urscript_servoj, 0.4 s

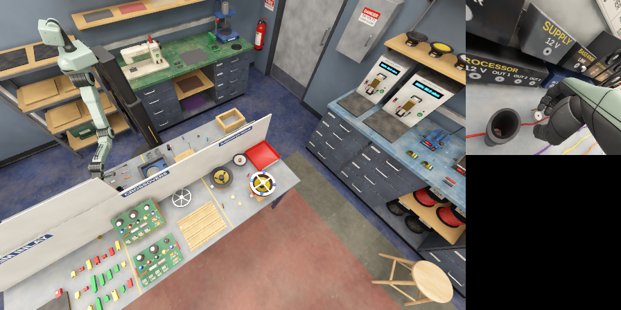R joints -57 30 75 -13 -69 21, 483 578 909, 2 2 -100, 80 60 2, 30, tips 19 31 148, 31 81 150, 8 81 150, -13 48 80. Torso joints 700. Base. Camera 195 1537 2249, -39 -34 -85, -68 73 2
servoj([-0.9977, 0.5281, 1.3080, -0.2276, -1.2035, 0.3610])
rq_move(188)
set_thumb([0.019, 0.031, 0.148])
set_index([0.031, 0.081, 0.150])
set_middle([0.008, 0.081, 0.150])
set_ring([-0.013, 0.048, 0.080])
set_torso([0.700])
set_base([0.000, 0.000, 0.0000])

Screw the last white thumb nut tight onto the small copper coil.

servoj([-0.9761, 0.5779, 1.1455, -0.2253, -1.0889, 0.3663])
set_index([0.031, 0.080, 0.150])
set_base([0.000, 0.000, 0.0002])
